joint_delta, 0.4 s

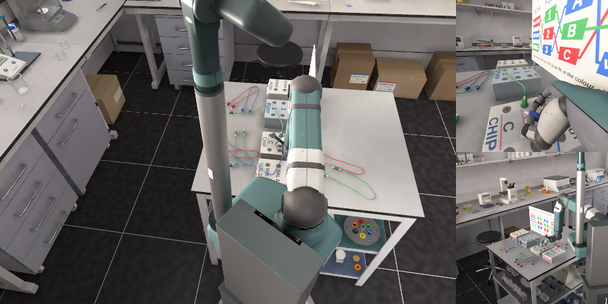R joints -34 66 109 -49 53, 516 357 63, 8 64 -76, 100 -9 3, 2, tips 17 34 106, 18 57 108, 7 45 63. Torso joints 822. Base. Camera -366 -159 1173, 46 45 -76, 66 -75 -5

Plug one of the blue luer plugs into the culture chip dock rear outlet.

R500529479493526498t502516491i503484490 B500500500
